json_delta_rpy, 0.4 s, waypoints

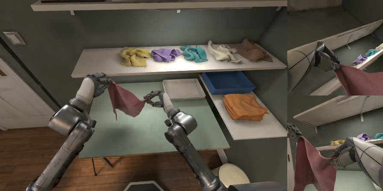R 544 -48 1108, 44 78 -45, 81 -12 57, 0, tips 17 41 136, 25 56 136, 6 56 137, -11 51 131. L 551 129 1236, 77 -47 -44, -38 22 -90, 0, tips 17 -42 136, 25 -57 136, 6 -55 137, -11 -52 132. Base. Camera 131 -4 1624, 65 -4 -76, -6 -100 0

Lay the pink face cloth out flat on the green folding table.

{"right": {"position": {"x": 38.1, "y": -44.3, "z": 6.0}, "rotation": {"roll": -26.1, "pitch": -10.1, "yaw": -0.4}, "thumb": {"thumb_x": 2.0, "thumb_y": 17.1, "thumb_z": -5.9}, "index": {"index_x": -2.7, "index_y": -10.7, "index_z": -4.3}, "middle": {"middle_x": -0.5, "middle_y": -6.8, "middle_z": -4.0}, "ring": {"ring_x": 0.0, "ring_y": -0.1, "ring_z": 0.0}}, "left": {"position": {"x": 32.1, "y": -2.9, "z": -71.2}, "rotation": {"roll": 5.0, "pitch": 7.4, "yaw": 2.3}, "thumb": {"thumb_x": 2.0, "thumb_y": -16.8, "thumb_z": -5.5}, "index": {"index_x": -1.9, "index_y": 8.5, "index_z": -3.6}, "middle": {"middle_x": -0.4, "middle_y": 6.9, "middle_z": -3.4}, "ring": {"ring_x": 0.0, "ring_y": -0.5, "ring_z": 0.0}}, "base": {"forward": -0.1, "left": 0.1, "turn_left": 0.0}}
